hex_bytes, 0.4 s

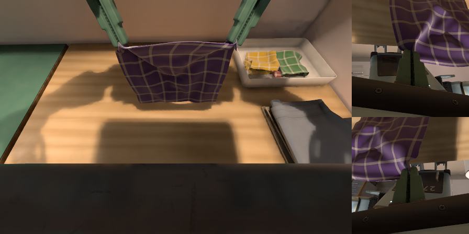R 104 135 229, -31 87 -39, 95 29 -11, 2. L -98 139 229, 30 87 -40, 96 -27 12, 2. Base. Head 0 62. Camera 1222, 0 88 47, 100 0 0

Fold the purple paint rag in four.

8448C9A197EC7D9819FFF85173AA268077E27DFFF0800800800800800
